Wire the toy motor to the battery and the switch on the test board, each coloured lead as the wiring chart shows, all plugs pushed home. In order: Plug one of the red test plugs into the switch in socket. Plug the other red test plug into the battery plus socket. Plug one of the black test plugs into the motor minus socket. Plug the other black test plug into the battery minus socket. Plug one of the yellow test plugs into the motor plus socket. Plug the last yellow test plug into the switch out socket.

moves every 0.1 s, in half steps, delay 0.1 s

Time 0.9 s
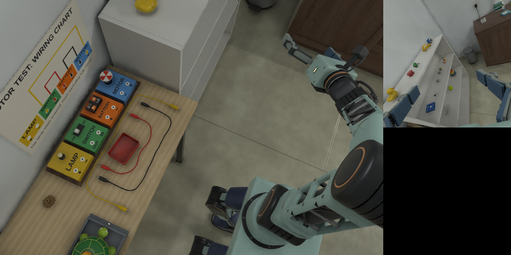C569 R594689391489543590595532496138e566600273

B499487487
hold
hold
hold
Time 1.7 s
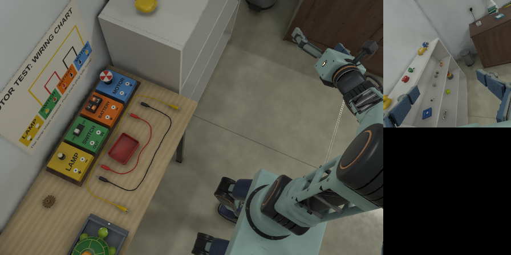C569 R598689393491543590594532494138e568600276

R471504516495502513460
R446506530491506527460
R421508540487508538460
R395506545484514553460
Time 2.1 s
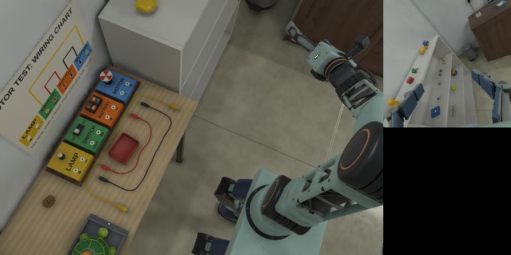C569 R587690399486547587586549488108e568600278

R381502542481520562460
R371496534478526568460
R368492524476532571474
R372486512476536576500
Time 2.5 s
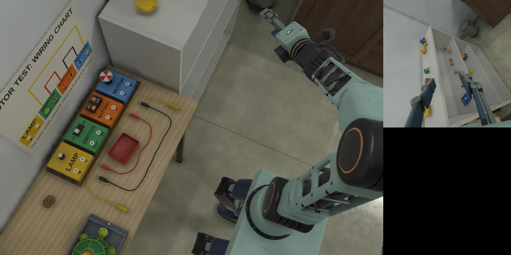C569 R560690407478552583549579463053e567600280

R376484503474538579500
R380482496472540580500
R381484490472540580500
R387486484470540579500
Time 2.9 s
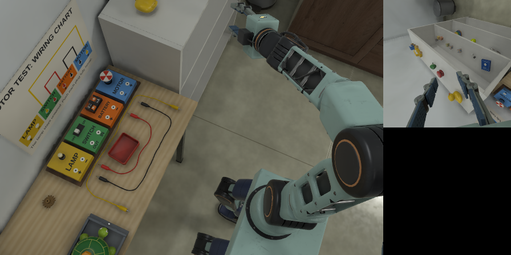C569 R534686406471554579485579441053e566600278

R392490478467538580500
R398494471466536579500
R398498462462534577500
R400504454458534575500
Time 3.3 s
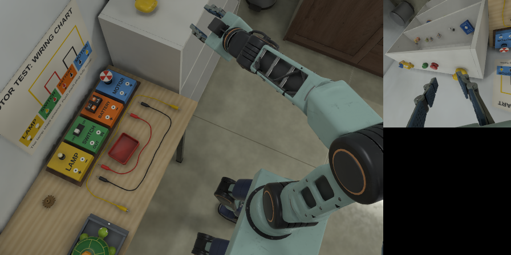C569 R511684400461554574431537437053e565600278

R402508446455532573500
R408516438451532572500
R412522431449534568500
R420528424444536563500
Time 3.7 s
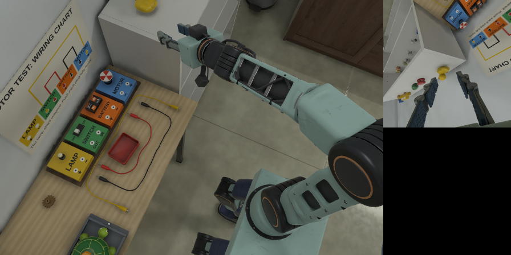C569 R491687387450556566414475456053e565600278

R425534418441536562500
R433540413439536556500
R435550408434536553500
R436558406430538547500
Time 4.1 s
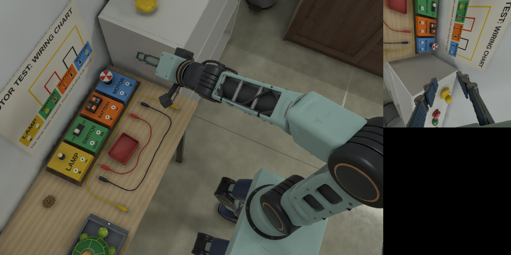C569 R476695368442561554429430503053e565600279

R439568405430540540500
R440578408430540535500
R439584409429542533500
R442592413429542528500e444514559
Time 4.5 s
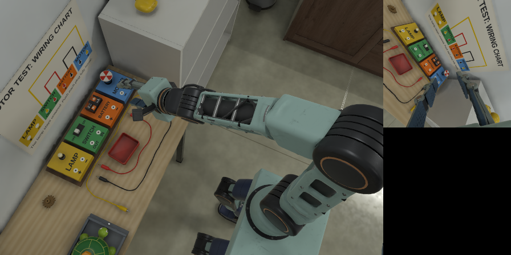C569 R464710349439569538460431560053e557601285

R442600416431542525500
R447602420436544523500
R449606420440544525500
R460606425447546524500
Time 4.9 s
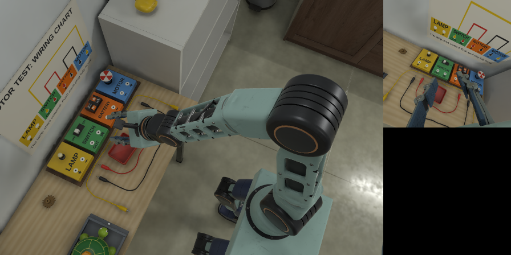C569 R452732331436573525496465594053e541607300

R468608431454548523500
R478606443465544520500
R486602454473540517500
R495584470484528514500e423586557
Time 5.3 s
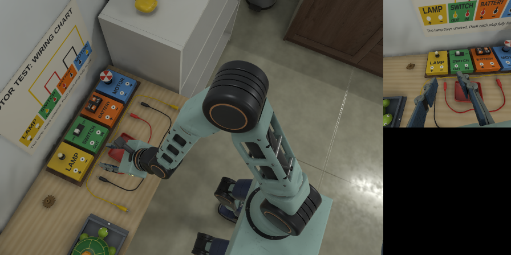C569 R447755319433570527532495595053e519623312

R499566481491518509500e448578556
R501542494e474556545
R501524498e491532531
R501510498500500500500e498516517
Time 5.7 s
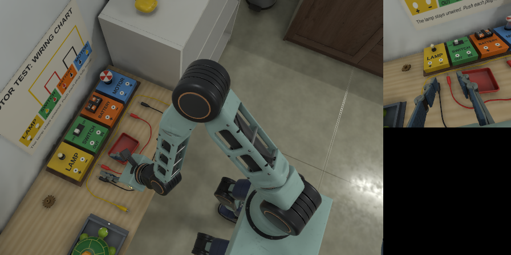C569 R447765316433568530540500592053e511636322

Re502504505
R500500500
hold
R499502502500500500494
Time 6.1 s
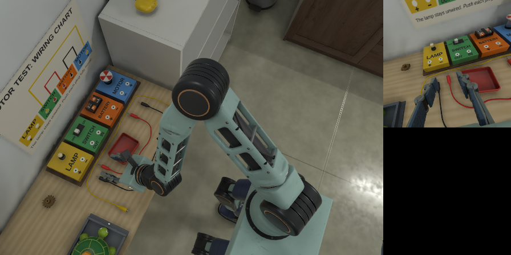C569 R447766316433568530540500592053e511636322

R495508502
R492516503500500500483
R484528505
R478538507500498500485
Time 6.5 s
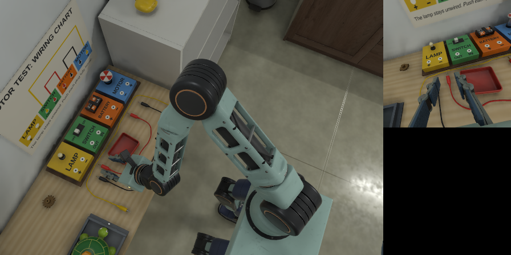C569 R445769317433568530540500591034e509640324

R477542509
R482540509498500499497
R488532505
R494526503
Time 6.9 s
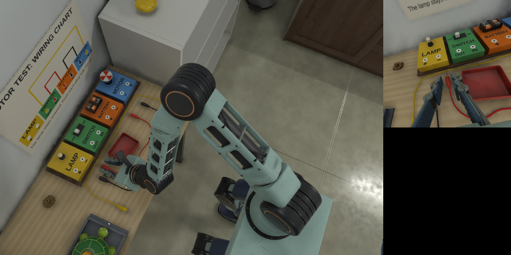C569 R441778318433569529540500592025e505648327

R497518501
R498510499
hold
hold
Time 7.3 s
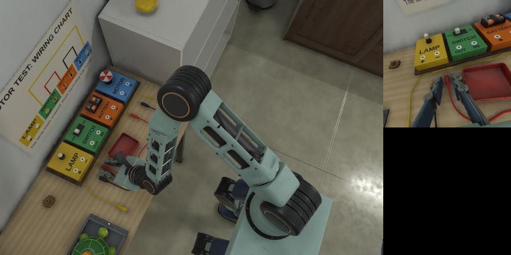C569 R440780318433569529540500592025e504651327

R499500502500500500475
hold
hold
hold
hold
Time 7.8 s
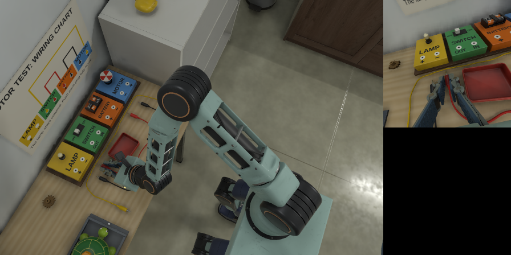C569 R440780319433569529540500592012e504651327

hold
hold
R500492500
R500482500e505482491
R501470498e509470487
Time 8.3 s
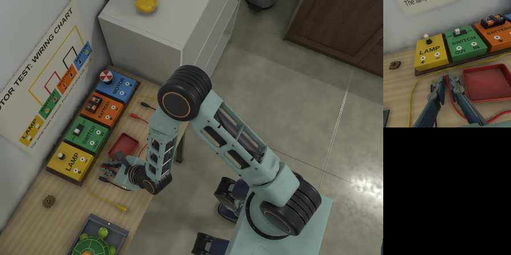C569 R440778319433568529540500592011e504649327

R501464498500500500500e514464487
R500468500e514468490
R499478502e511478492
R502490501
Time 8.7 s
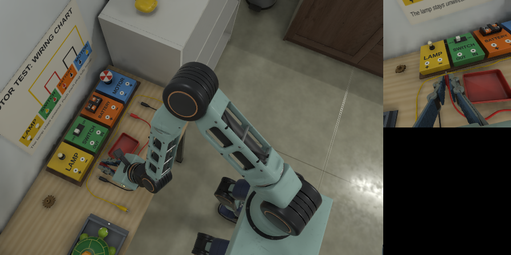C569 R440772319433568529540500592011e507643324

hold
R500500500
hold
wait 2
R499492502504496497500
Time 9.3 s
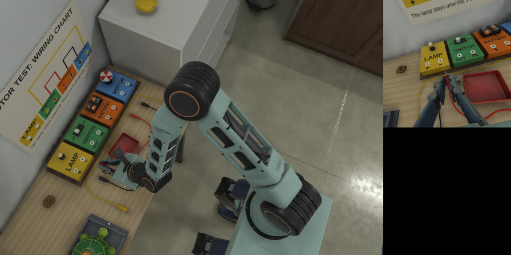C569 R440772319433568529540500592011e507642324

R501482503509490496500
R502472505519478490500
R500466509531466484500
R498464512541454478500
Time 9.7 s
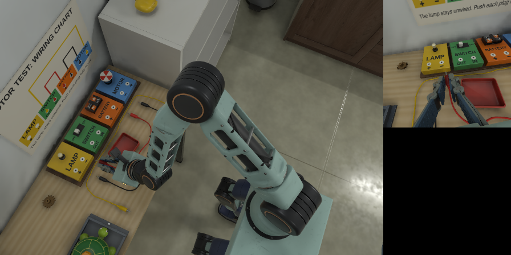C569 R440766320434569528524485596011e510635319

R499466515548446473500
R499468520551442470500
R499472524554440470500
R499476529553440471500
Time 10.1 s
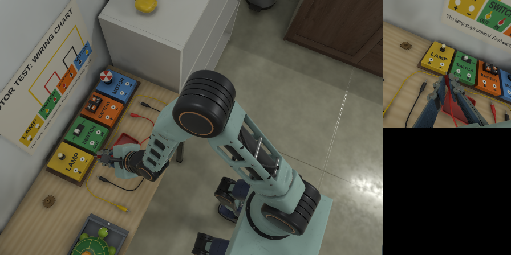C569 R440760324437573527477449583012e512625307

R499480529551442470500
R498484530554442470500
R497486532553440471500
R496490534553440471500e488498458
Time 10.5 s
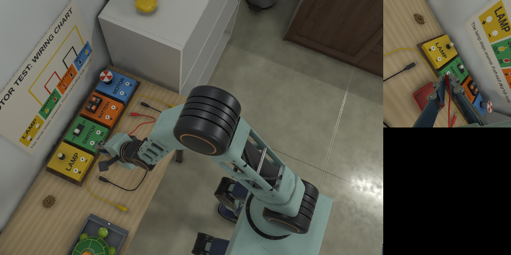C569 R440756330440575529436434539012e512622299

R496494534553442471500e483502455
R492498532553442471500e477508458
R492502532551442470500e475514462
R491506531551442470500
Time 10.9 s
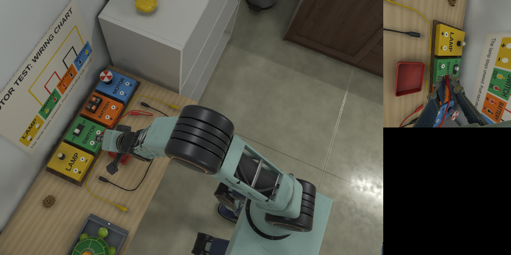C569 R438756338443576532418447481012e508624291

R491510531553442471500
R489514530553442471500
R486518527551444472500
R486520522543452477500
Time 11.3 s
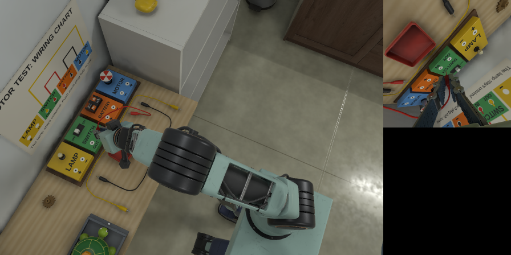C569 R436759344444574537430481432012e500630283

R486522518534462482500
R489518512521478491500
R494512508510490494500
R496506503504496497500
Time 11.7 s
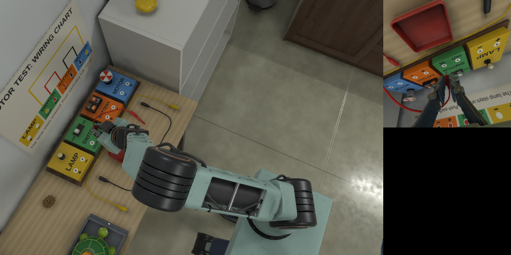C569 R433763347444573539444500417012e495637279

R499502502
hold
hold
R500502500
R500506500
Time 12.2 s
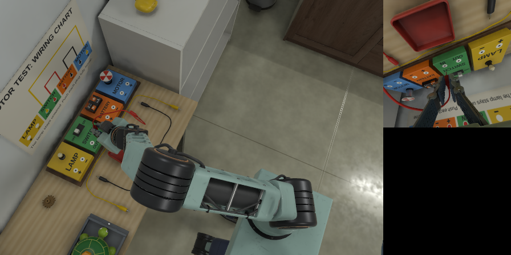C569 R433763347444573539444501417012e495637279

R500510500
R500510500
R502510501502498501500
R501510503
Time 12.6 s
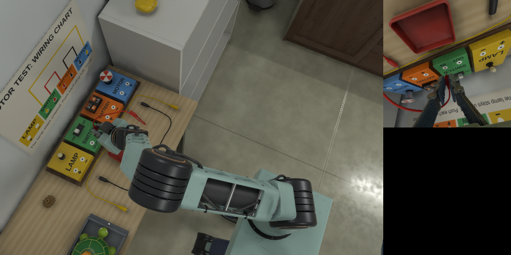C569 R433765347444573539445501417012e493639279

R499510502
R500510500
R501512498
R500510500
